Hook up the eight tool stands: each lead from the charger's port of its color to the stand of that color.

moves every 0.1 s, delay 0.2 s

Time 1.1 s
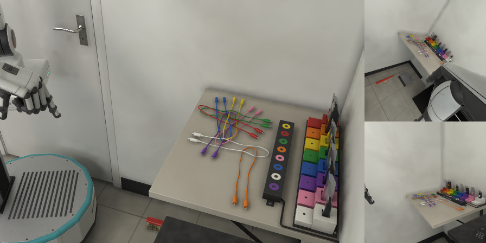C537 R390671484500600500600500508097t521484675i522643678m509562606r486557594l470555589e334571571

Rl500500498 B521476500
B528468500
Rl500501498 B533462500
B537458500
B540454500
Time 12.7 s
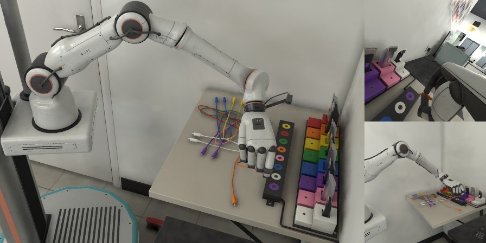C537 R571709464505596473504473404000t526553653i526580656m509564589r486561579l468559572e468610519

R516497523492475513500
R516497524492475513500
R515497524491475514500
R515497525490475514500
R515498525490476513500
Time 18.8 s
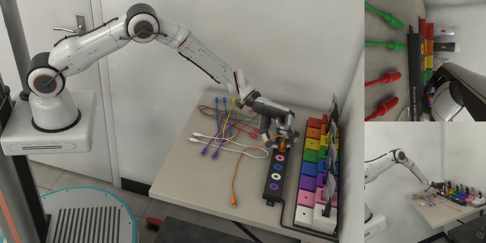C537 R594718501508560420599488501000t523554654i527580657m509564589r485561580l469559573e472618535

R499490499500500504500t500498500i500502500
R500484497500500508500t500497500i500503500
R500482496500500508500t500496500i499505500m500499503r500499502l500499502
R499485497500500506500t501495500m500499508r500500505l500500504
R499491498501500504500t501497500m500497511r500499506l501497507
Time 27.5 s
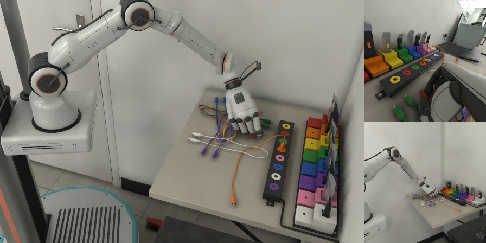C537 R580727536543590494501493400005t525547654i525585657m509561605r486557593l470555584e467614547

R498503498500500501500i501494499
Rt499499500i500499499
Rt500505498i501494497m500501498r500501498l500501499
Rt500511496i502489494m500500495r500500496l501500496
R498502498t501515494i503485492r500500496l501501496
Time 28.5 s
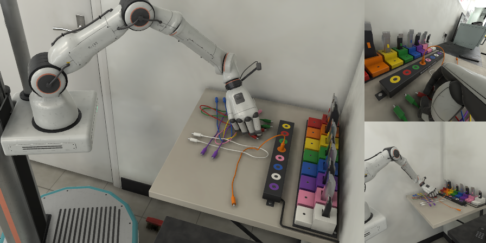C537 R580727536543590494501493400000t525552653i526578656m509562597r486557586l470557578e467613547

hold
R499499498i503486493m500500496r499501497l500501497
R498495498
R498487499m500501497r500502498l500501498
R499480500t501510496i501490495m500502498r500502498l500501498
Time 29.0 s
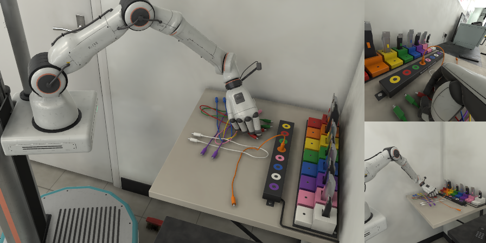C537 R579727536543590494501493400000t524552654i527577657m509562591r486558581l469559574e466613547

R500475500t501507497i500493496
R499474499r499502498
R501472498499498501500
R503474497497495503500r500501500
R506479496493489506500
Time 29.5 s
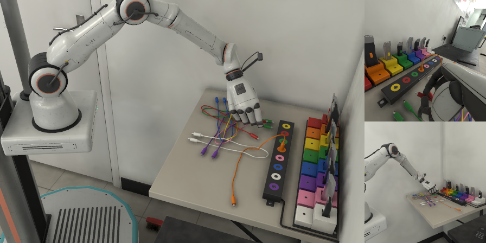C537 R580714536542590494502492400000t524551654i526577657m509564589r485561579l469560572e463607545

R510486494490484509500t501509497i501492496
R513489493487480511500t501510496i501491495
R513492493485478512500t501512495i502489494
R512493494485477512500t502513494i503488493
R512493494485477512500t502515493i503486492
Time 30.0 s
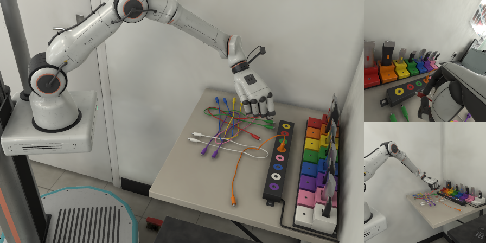C537 R585707533528595486535476409000t524551655i526577657m509564589r486561579l469560572e463606544

R513493494485478512500i503485491
R513494494484478511500
R512495494483478511500
R511495494483478512500t502515492
R511496494482479512500
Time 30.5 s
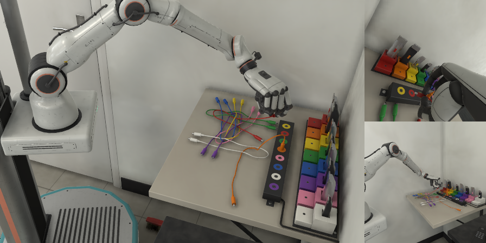C537 R591704528515593466574467441000t524552655i530577657m509564589r486561579l469560572e464607542

R511496494482479511500
R511496495482479511500
R510496495482480511500
R510497495481480511500
R510498494481480511500
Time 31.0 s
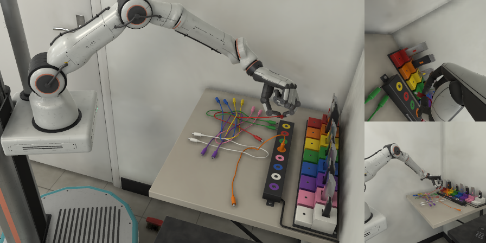C537 R598701524512577438597476490000t524552655i530577657m509564589r486561579l469560572e466610541

R508502494483483510500
R506508496487487507500
R504515498492492504500
R501519499496496502500
R499517499t501513494i499487493
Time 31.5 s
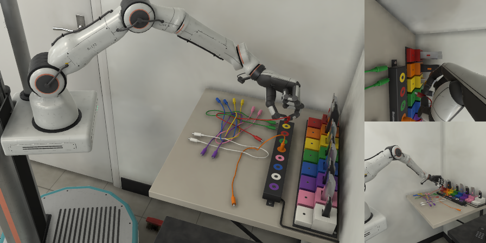C537 R602704521518562424598492517000t524552655i530577657m509564589r486561579l469560572e469613541

R499513499t501509496i498491495m500501499r499501499
R499506499t501508497i499492496
hold
Rm500500501
hold
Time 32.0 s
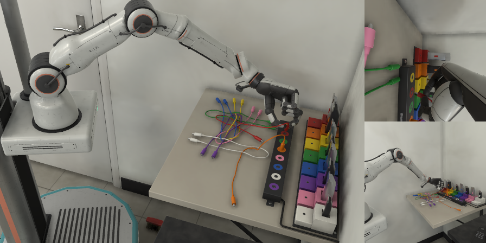C537 R602710521519561423598492518000t524551655i526577657m509565588r485562579l469560572e470616541

hold
R499501499
R499503498
R500505498
R500505499
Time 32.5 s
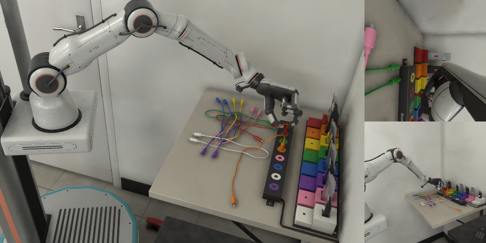C537 R602711521519561423598492518000t524551655i526577657m509565589r485562579l469560572e470617541

R499504500
R499501500500499500500
R499500500
R499500501
R499501503
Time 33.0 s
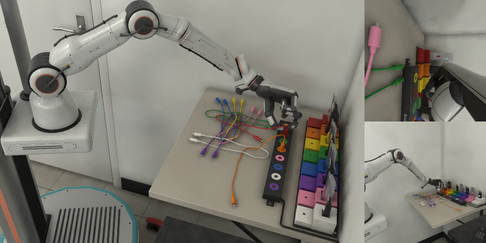C537 R602712521519561423598492519000t524551655i526577657m509565589r485562579l469560572e471617541

R499502505t502509496i502491495
R498503507t502511495i502489494
R498502507t502513494i502488493
R499502505t503514493i503486492
R499502501t503516492i503485491
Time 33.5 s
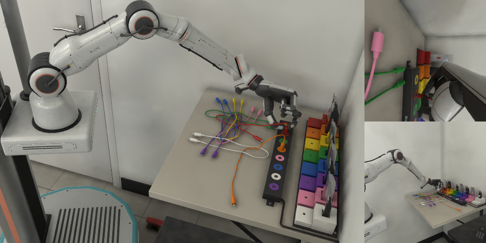C537 R602713524520561423598492519000t523551655i526578658m509565589r485562579l469560572e471618542

R499501499i503484490
hold
hold
hold
hold
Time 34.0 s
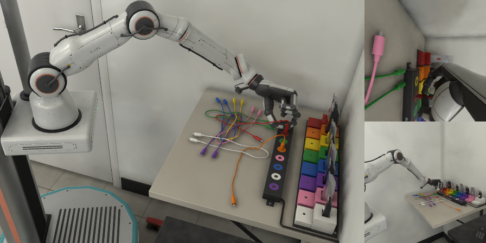C537 R603713524520561424598492519000t522552655i533577658m509565589r485562579l469560572e471619542

R497502498501500499500
R497502498502500498500t506523488i498477484m500499501r500499501l501500501
R497503498502500498500t507529483i499472479
R497503498502500498500t509529483i501471478
R498503498502500498500t509530483i505469477m500500499
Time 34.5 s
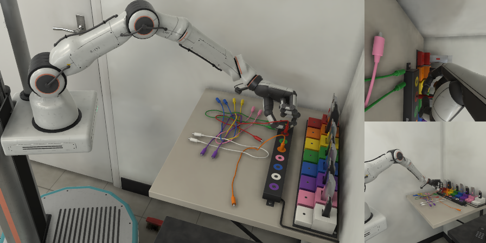C537 R602714524522562425598489519000t521553655i527578659m510564590r485561580l469560572e471618542

R498505498501501497500r500501499
R498507498501501497500
R498508500501500497500
R498509500501500498500
R498510500501500499500
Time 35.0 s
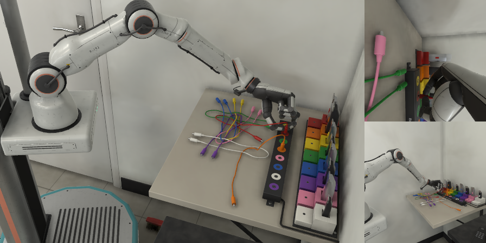C537 R602715523524563426597483518000t521553655i526578659m510564589r486561580l469560572e471617542

R498510499501500499500
R498510499502500500500t508530482
R498510499
hold
hold
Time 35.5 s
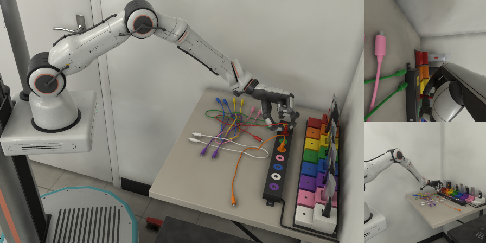C537 R602715523526563427597481518000t520553655i526578659m510564589r486561580l469560572e471617541

R498511500498500501500
R498512501496500502500
R498513501
R498514500
R498514499
R498511499
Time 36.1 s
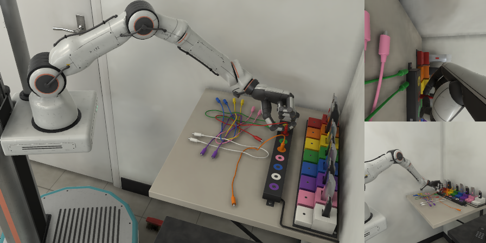C537 R602716524525561425597483519000t520553654i526578659m510564589r486561580l469560572e471619542

hold
hold
R499505499500501500500t504516492i503483490
R499501499t501500500i500499500
R499500499t500499500i500501500
R499499499500499500500t500498500i499502500
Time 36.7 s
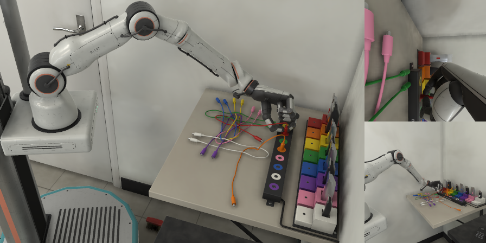C537 R602716524525561425597483518000t520553655i527578659m510564589r486561580l469560572e471619542

R498497502t500498500i499503500
R498494506t500497500i499503500
R496489514t502492500i499510499m500499506r500497504l501497503
R495485519501501500500t503493500i499508498m500499508r500498504l500498504
R494481521503502499500t503496500m499499508r500497509l501497508
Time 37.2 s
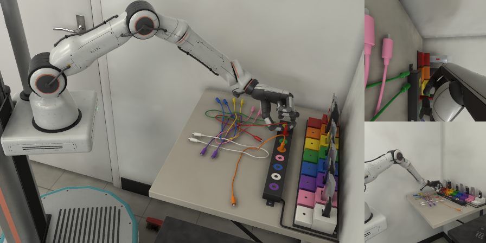C537 R602715526525561425597483519002t520549655i526582659m510564589r486561580l469559572e470618544

R494480518507505498500t503500500m499500509r500499506l500500505
R494482510512509496500i500500499m499500508l501499503
R494484503518513493500m500500503r500500503l501500502
R493488498521516492500m500500503r500500503l501500502
R493490495523518492500i500499500r500500503l501500502
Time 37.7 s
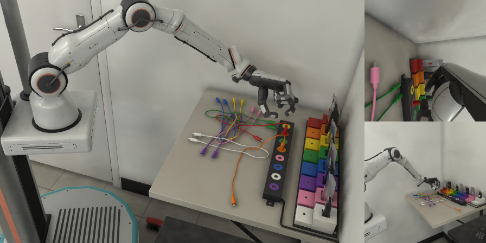C537 R599706535522570432597476507010t524544655i525590657m509562603r486558589l469556580e466612546

R493493495523519492500r500500503l500500503
R493494495522519491500r500499502
R493496497520520491500m500500501r500499502
R492497498520521492500l501499501
R491498500519521492500
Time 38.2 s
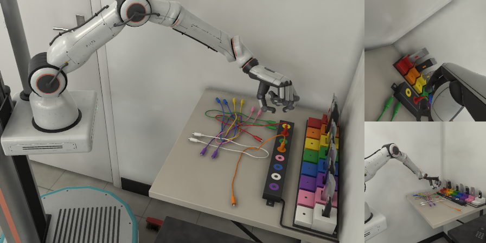C537 R595704535517590460587467462010t524545655i525589657m509562605r486557593l469556584e464608543

R490498502517522492500
R490499504516523492500
R489499505515523492500
R488500506514523493500
R488501507514523493500
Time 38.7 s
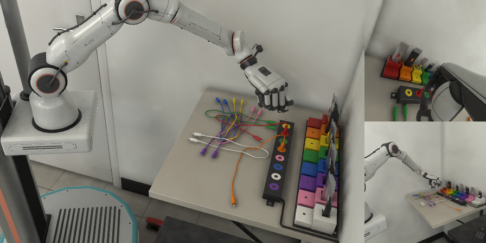C537 R590703538523597487553477418010t524545655i525589657m509562605r486557594l470555585e463606544

R489503506514524493500
R490506505514524494500
R493511504515523494500
R497515502515522493500
R502520499513520494500
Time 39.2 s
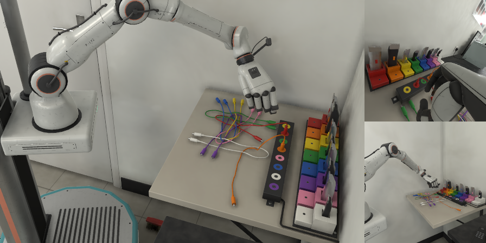C537 R586706542534594502509498400010t524545655i525589657m509562605r486557594l470555585e464608545

R506524497512516495500
R506524497509510496500
R503520498505505497500
R501514499
R500508499
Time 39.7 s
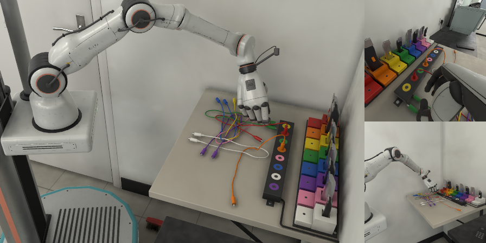C537 R588717542544589509485517403010t524545655i525589657m509562605r486557594l470555585e469616544

R499504499500500500500
R499500499
hold
hold
hold
hold
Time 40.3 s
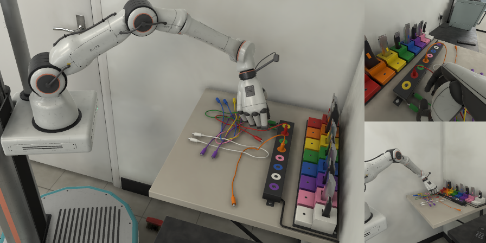C537 R589720542544589509484517403010t524545655i525589657m509562605r486557594l470555585e470617544

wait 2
R504504498
R508509498
R508512498
R505510498500500500500
R502507498
R500505499
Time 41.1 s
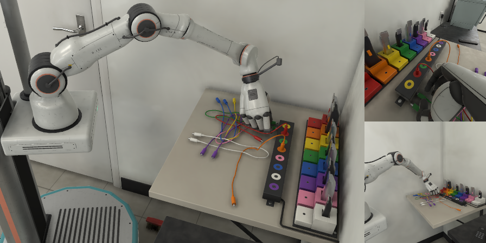C537 R592726541544589509484517403009t524545655i525589657m509562605r486557594l470555585e472623544

hold
hold
R499500500500500499500t500502500i500497500
Rt500505500i500495500
hold
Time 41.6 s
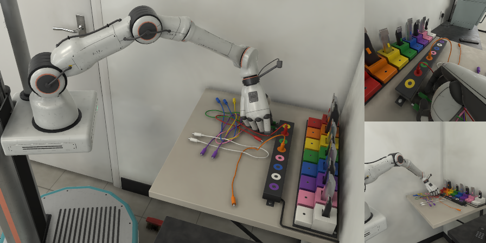C537 R592726541545589508484517403009t524545655i525588656m509562605r486557594l470555585e473623545

R499500499501500501500t500504500i500495500
Rt500503500i501495500
R499500499500500500500i501495500
Rt500503500i501495500
Rt500499500i500495500
